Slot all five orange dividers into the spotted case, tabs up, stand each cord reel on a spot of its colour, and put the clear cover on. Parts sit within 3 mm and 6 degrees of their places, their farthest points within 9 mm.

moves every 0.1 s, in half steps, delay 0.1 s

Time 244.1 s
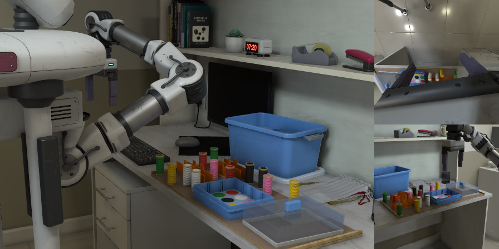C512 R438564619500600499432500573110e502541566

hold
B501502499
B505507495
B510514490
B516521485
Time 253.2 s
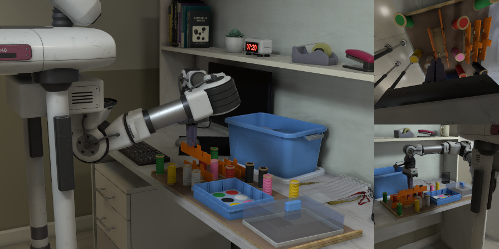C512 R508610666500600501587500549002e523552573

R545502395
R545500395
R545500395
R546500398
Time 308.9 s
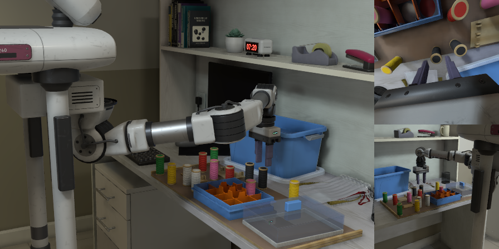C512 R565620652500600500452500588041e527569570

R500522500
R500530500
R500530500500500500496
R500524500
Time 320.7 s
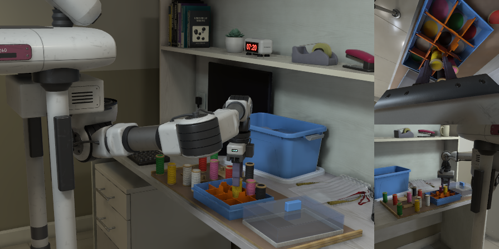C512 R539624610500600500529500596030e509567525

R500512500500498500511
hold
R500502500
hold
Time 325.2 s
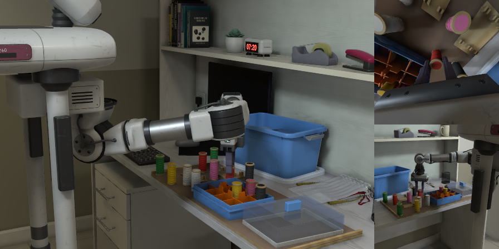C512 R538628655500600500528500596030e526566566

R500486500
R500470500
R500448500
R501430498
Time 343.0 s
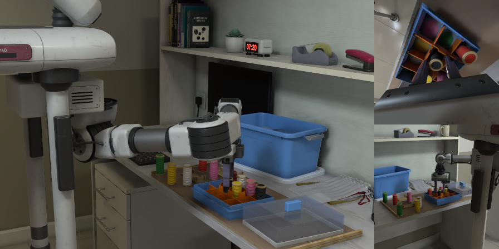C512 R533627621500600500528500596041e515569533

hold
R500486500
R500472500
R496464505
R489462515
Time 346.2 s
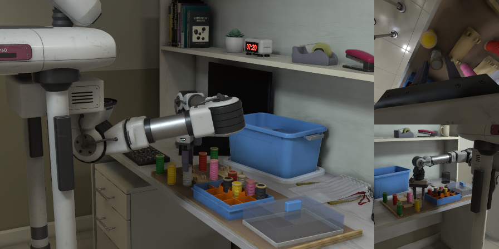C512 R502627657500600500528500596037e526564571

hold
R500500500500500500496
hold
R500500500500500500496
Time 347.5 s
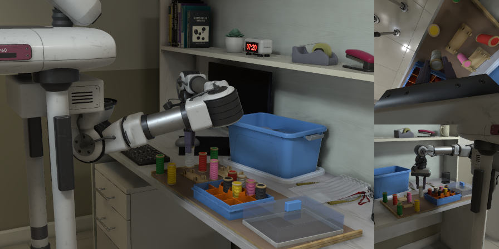C512 R506607651500600501526499596030e522555560

R547490405498494499500
R548498403498494499500
R550500404500494500500
R548500403500494500500
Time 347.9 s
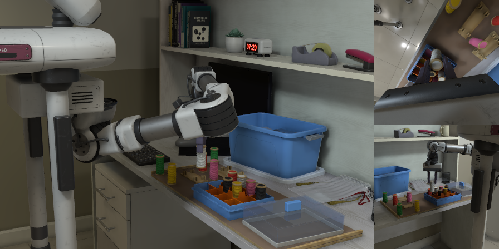C512 R515605631500600500522500598030e516560539

R548502403498492499500e450510414
R545502409498494499500e443490424
R538504423497496501500e453494440
R530506441498496499500
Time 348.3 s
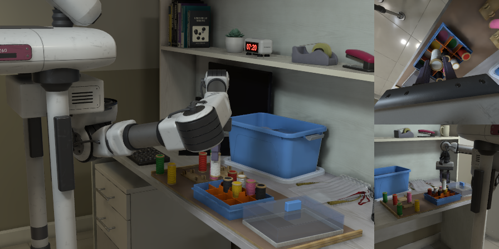C512 R525605611500600501517499598030e505561522

R520508463500496500500
R509508480
R503506493
hold
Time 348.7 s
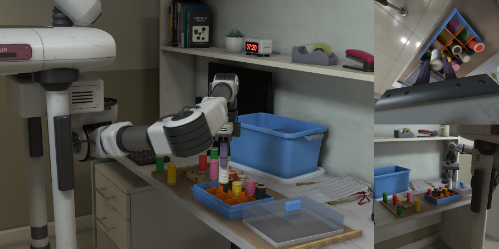C512 R529607603500600500515500599030e502564518

hold
hold
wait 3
R500512500
R500528500
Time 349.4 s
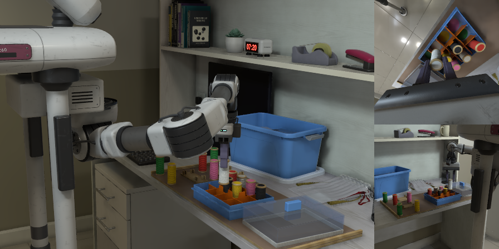C512 R529607604500600500515500599030e502564518

R498546499
R498556499
R499560502
R500556500
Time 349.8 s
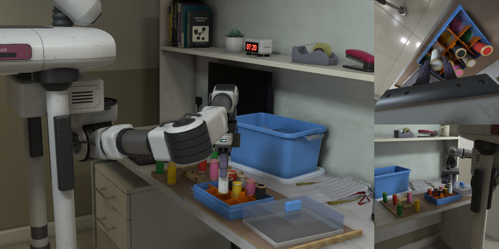C512 R528617604500600500515500599030e503569518

R500542500
R500526500
R500516500
R500512500500500500511
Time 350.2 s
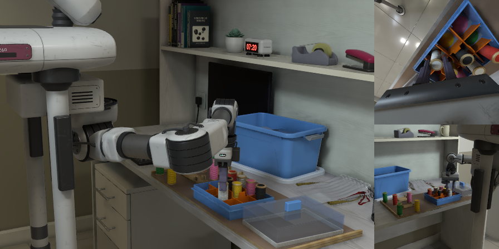C512 R528625604500600500515500599030e503573517

R500508500
hold
hold
hold
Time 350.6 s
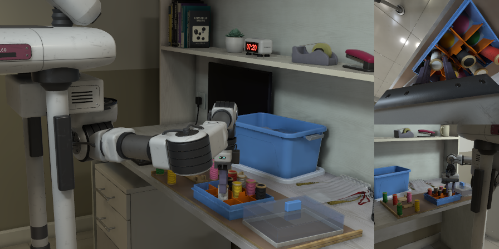C512 R528626604500600500515500599033e503573517

hold
hold
hold
R500486500
R500470500
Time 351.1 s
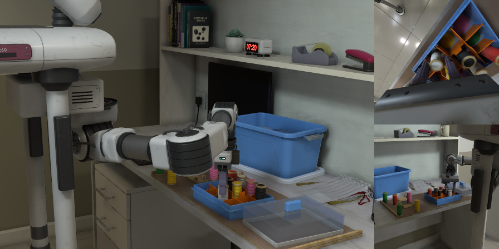C512 R528627604500600500515500599041e503573517

R498456504
R499452511
R496464531
R492482554
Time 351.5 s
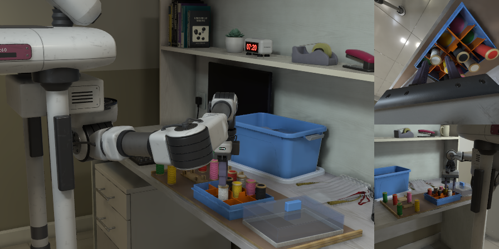C512 R528618605500600500515500599041e505568520

R489494579
R486500595
R486502604
R486500604
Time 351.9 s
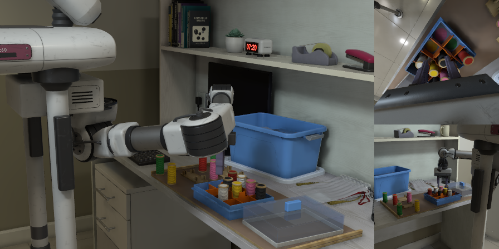C512 R526616623500600500515500599041e516565536

R486500606
R486500606
R486500606
R486500606
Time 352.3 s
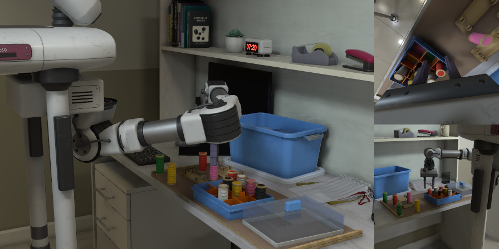C512 R523616645500600500515500599041e524563558

R486500606
R486500604
R486500604
R485500603
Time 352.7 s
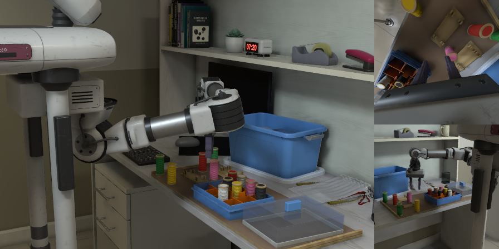C512 R520616668500600500515500599041e527562581

R485502601
R487504598
R489510581
R492516560
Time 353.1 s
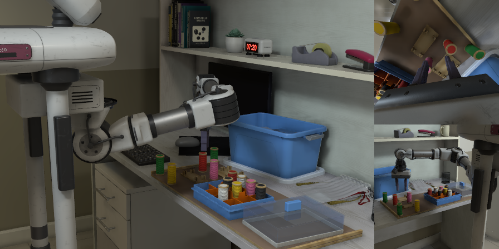C512 R517617689500600499515501599041e524563602

R497516534
R500514513
R501508503
hold
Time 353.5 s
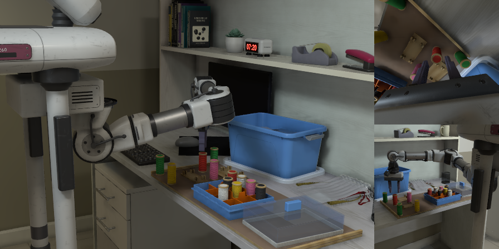C512 R516620696500600500515500599041e523565606

hold
hold
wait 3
R500510500
R500520500
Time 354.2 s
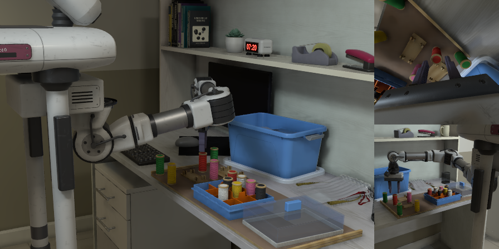C512 R516621696500600500515500599041e523565606

R500528500
R502530501500500500496
R502524501
R500516500
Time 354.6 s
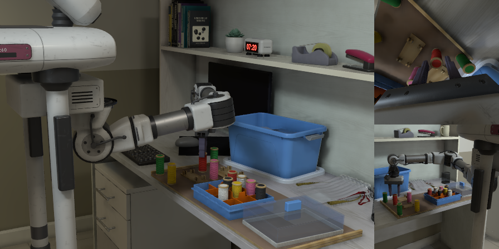C512 R516627696500600500515500599041e524568606

R500508500
R500502500500500500496
R500500500
R500500500500500500496
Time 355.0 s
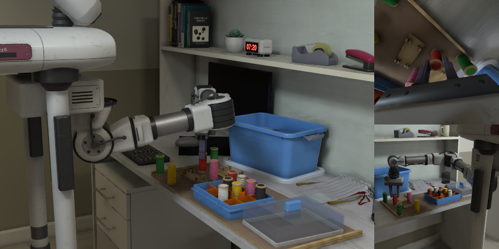C512 R516628696500600500515500599033e524568606

hold
R500500500500500500496
R500498500
R500486500
R500468500
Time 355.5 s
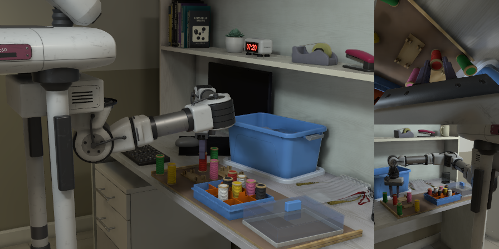C512 R516627696500600500515500599030e524568606

R500442500
R501424498
R502418492
R507424481500502500500
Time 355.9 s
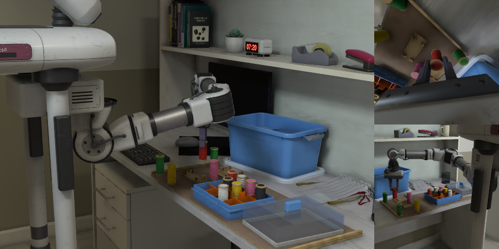C512 R516612695500600500515500599030e522561605

R514448456500504500500
R522474431500506500500
R527490411500506500500
R530498399497508501500
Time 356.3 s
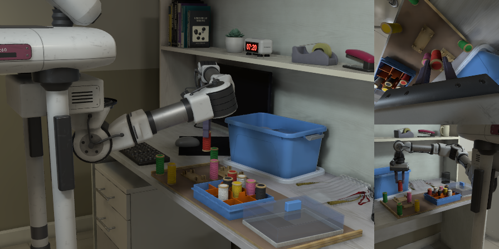C512 R521605682500600501519499598030e524557592

R531500395497508501500
R531500395499508502500
R532500394500508500500
R532502394500508500500
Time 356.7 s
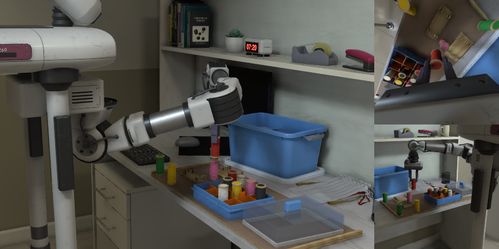C512 R527605659500600500525500597030e525557570

R532500395500508500500
R532500395497508501500
R532500394497508501500
R532500394500510500500
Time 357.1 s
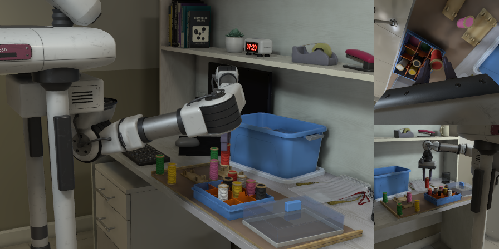C512 R534605637500600500530500595030e520559548

R532500395500510500500
R532500395498508499500
R531500397498508499500
R530502399499508502500
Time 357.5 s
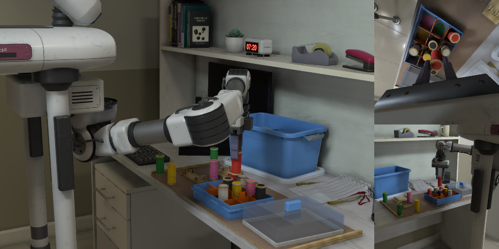C512 R541605614501600500537499593030e511561530

R525504414499506502500
R519506436498504499500
R512508461
R508508479500502500500
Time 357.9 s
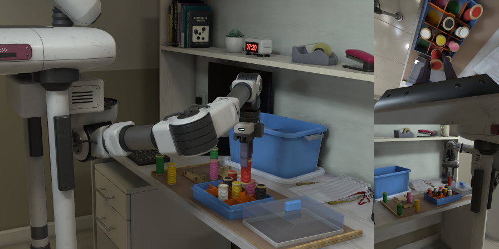C512 R545606600500600500540500592030e505564521

R503506493
R501502498
hold
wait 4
R500514500
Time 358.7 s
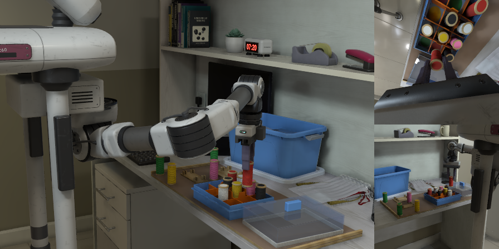C512 R545607599500600500540500592030e504564520

R500528500
R500546500
R500556500
R500560500
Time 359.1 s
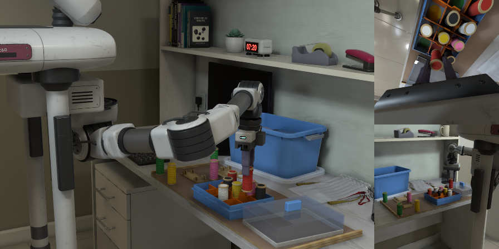C512 R545614599500600500540500592030e504569519

R500554500
R500542500
R500528500
R500518500
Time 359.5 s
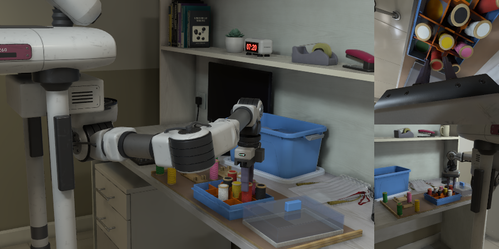C512 R545625599500600500540500592030e505573519

R500512500500500500511
R500506500
hold
hold
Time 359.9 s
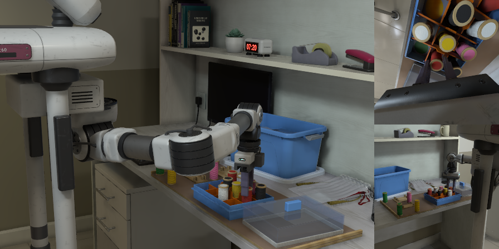C512 R545627599500600500540500592033e505574519

hold
hold
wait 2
R500486500
R500472500
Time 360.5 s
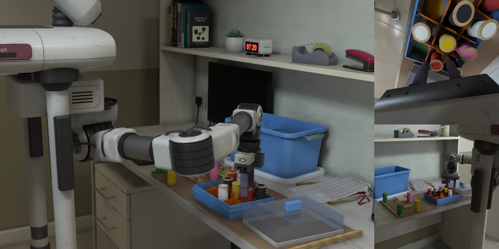C512 R545626599500600500540500592041e505573519

R495462506
R487462514
R472472531
R456488548
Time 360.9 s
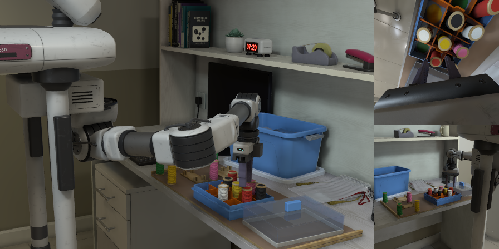C512 R542618602500600500540500592041e506569520

R442498563
R435500573
R430500578
R428500579
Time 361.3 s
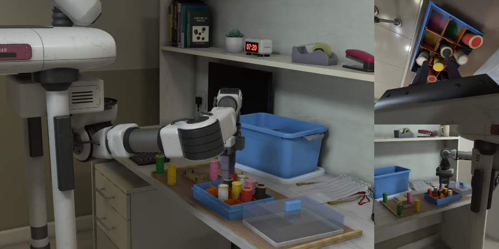C512 R529618617500600500540500592041e512567529

R428500577
R430500578
R430502578
R428502579
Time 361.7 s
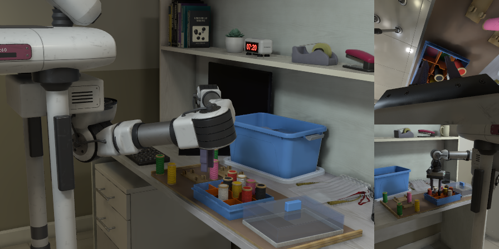C512 R514618634501600499540500592041e519563544

R428500579
R428498577502500501500
R432500574
R435502571
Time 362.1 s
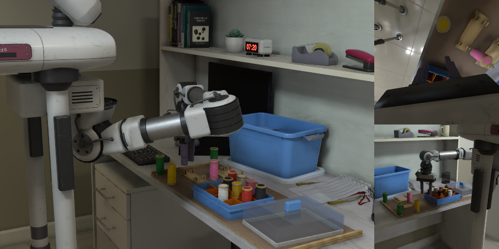C512 R499618650500600500540500591041e525560564

R445504560
R459506545
R474508527
R487508514
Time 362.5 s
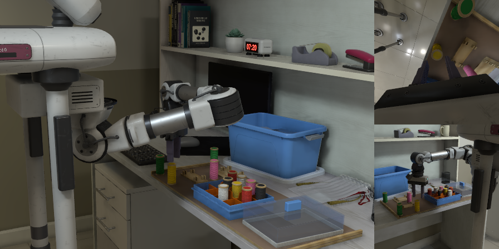C512 R489620660500600500540500591041e526558578

R496506505
hold
hold
hold
hold
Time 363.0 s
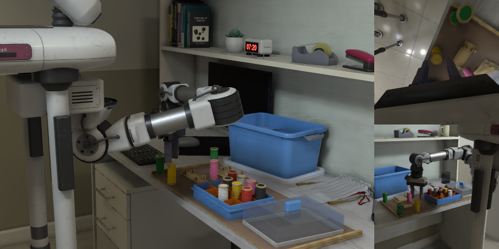C512 R489620661500600500540500591041e526559579

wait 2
R500510500
R502520501
R500528500
R500530500500500500496
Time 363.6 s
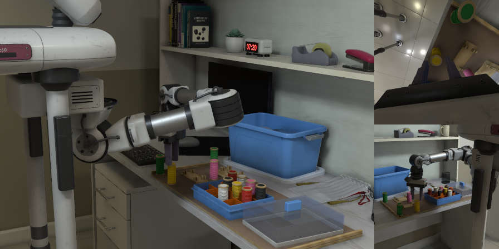C512 R489624661500600500540500591041e526560579

R500524500
R500514500
R500508500
hold
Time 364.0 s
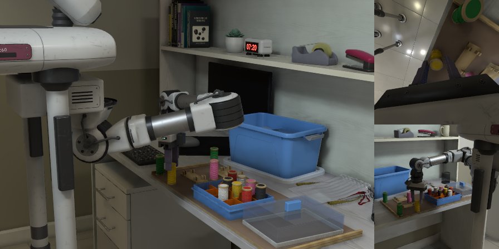C512 R489628661500600500541500591037e527562579

R500500500500500500496
hold
R500500500500500500496
hold
